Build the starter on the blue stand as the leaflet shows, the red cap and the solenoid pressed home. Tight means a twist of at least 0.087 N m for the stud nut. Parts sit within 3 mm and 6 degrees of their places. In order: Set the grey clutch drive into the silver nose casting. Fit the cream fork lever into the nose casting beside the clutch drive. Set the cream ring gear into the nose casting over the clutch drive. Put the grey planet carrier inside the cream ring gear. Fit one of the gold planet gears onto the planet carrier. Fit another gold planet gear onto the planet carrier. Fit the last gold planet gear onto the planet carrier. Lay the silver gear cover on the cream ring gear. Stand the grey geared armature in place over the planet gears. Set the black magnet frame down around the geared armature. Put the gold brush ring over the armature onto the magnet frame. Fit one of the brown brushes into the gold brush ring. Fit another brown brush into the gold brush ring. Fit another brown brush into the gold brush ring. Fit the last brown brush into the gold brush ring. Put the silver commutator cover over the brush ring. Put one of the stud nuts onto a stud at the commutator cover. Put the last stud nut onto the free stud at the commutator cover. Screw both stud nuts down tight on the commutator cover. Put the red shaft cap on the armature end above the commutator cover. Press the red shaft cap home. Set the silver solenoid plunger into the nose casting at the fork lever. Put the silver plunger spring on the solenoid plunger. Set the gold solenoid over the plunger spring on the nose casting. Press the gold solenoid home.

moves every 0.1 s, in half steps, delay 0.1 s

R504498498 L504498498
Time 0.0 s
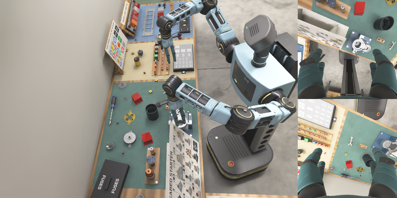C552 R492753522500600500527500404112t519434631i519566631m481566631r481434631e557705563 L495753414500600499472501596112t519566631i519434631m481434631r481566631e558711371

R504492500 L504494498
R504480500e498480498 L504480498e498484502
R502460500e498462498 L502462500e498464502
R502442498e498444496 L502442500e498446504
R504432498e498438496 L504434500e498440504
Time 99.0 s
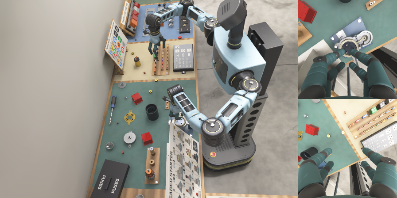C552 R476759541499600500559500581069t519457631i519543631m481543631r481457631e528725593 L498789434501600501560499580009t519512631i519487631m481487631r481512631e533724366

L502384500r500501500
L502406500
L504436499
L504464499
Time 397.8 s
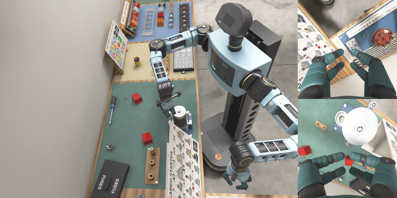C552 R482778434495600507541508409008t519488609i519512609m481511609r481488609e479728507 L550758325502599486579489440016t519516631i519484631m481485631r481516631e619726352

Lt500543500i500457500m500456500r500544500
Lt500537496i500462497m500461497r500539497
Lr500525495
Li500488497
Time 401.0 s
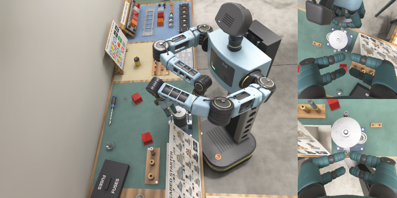C552 R516780435471596500501500600007t519489609i519512609m481511609r481488609e484720494 L488760425526597504524498403007t519512609i519489609m481489609r481512609e541705380

R510530502501478503500 L466614559505520494500
L479616536504516495500
L492600518
L497580507
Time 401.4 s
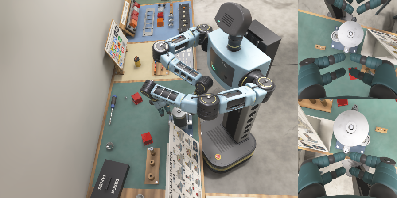C552 R517785435469595496487500599007t519489609i519512609m481511609r481488609e484721494 L482777435531595504514499401007t519512609i519489609m481489609r481512609e531715393

L501548503
L502524501
hold
hold
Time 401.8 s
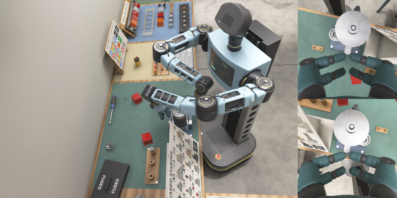C552 R517785435469595496487500599007t519489609i519512609m481511609r481488609e484721494 L482785436531595504512500401007t519512609i519489609m481489609r481512609e530720395

hold
hold
hold
hold
L503500499
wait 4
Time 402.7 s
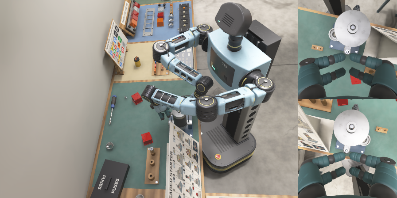C552 R517785435469595496487500599007t519489609i519512609m481511609r481488609e484721494 L482785435531595504512500401007t519512609i519489609m481489609r481512609e530720394

R501508498 L502506501
R502518496 L502514501
R502524496 L502520501
R503524499 L502520501
R503518499 L502518501
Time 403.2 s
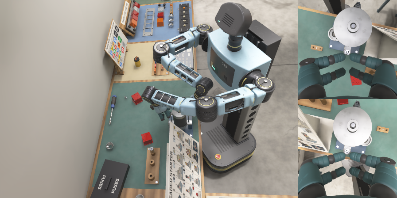C552 R517788435469595496488500599007t519489609i519512609m481511609r481488609e485722493 L482787435531595504512500401007t519512609i519489609m481489609r481512609e530721395

R502514501 L504514502
R502508501
hold
hold
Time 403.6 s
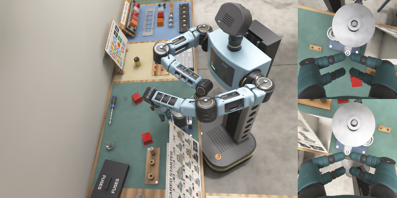C552 R517790434469595496487500599007t519489609i519512609m481511609r481488609e485723493 L482789435531595504512500401007t519512609i519489609m481489609r481512609e530723395

hold
R498500510497452501500t500505500i500495500m500495500r500505500 L504500491500452500500t500495500i500505500m500505500r500495500
R497500516497418501500 L505500485500420500500
R500498509499458502500t500505500i500495500r500505500 L504500491500460500500t500495500i500505500r500495500
R504498495500538500500t500499500i500501500m500495500r500505500 L499500506500538500500t500499500i500501500
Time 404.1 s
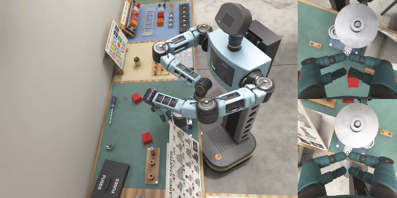C552 R516790435471595490470501595001t519492609i519509609m481509609r481491609e483723496 L482790434529595509530500404001t518508609i519491609m481492609r481509609e531723392

R504500482501610498500t500502498i500497497m500498498r500502498 L499500522500608500500t500498498i500504497m500502498r500498498
R501500474499644497500t500503497i500495496m500497497r500504496 L503502528499644502500t500496496i500507494m500504496r500495495
R497500472500656500500t500505497i500493496m500496496r500505495 L508500530499656502500t500495495i500509493m500506494r500493494
R494500475500650500500i500493496m500495496e532508449 L513500528499654502500t500495496r500494495e491496538
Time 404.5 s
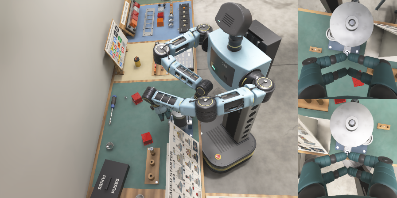C552 R517790434470595501504500600001t519492609i519509609m481507608r481494609e486725491 L482790436531595499497500400000t519508609i519491609m481493608r481507608e529723397

R495500482500610500500t500506496i500492495r500505496e522496466 L513500519498614499500m500505496e496482529
R498500490499564502500m500494496r500506496 Lm500505497e496488518
Ri500491494
L504500502500508500500
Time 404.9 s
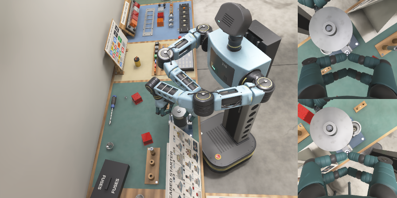C552 R515790431477595520566500575000t519492609i519508609m481506608r481494608e490726484 L483790439523595479435500424000t519508609i519491609m481494607r481506607e528721403

hold
hold
R507500508500450500500t500503498i500496497m500497498r500503498 L497500492502452501500t500498498i500504497m500503498r500498498
R512500517500400500500t500500499i500501500m500499500r500500499 L494500484500404500500t500499500i500499500m500500499r500499500
